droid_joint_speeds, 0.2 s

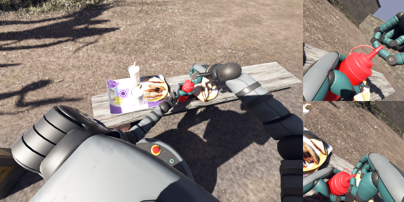R joints 72 19 -74 81 -124 54 -157, 551 51 371, 11 10 -99, 76 64 15, 0, tips 17 36 107, 19 55 109, 6 45 63, -10 42 56, -21 41 51. L joints 7 -4 -10 77 -42 2 123, 567 33 287, 65 -75 -12, -76 -65 -5, 24, tips 23 -22 122, 21 -65 124, 5 -59 124, -13 -66 121, -27 -88 110. Torso joints 159. Camera 109 36 785, 44 27 -86, 53 -85 0

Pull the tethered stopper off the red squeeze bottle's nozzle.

[0.02, 0.01, 0.01, 0.02, 0.02, 0.02, 0.00, 1.00, 0.002, 0.021, -0.013, 0.004, -0.016, -0.017, 0.000, 0.000, 0.000, -0.005, 0.004, -0.004, -0.003, 0.006, -0.006, 0.00, 0.00, 0.00, 0.00, 0.00, 0.00, 0.00, 0.90, 0.000, 0.000, 0.000, 0.000, 0.000, 0.000, 0.000, 0.000, 0.000, 0.000, 0.000, 0.000, 0.000, 0.000, 0.000, 0.001]
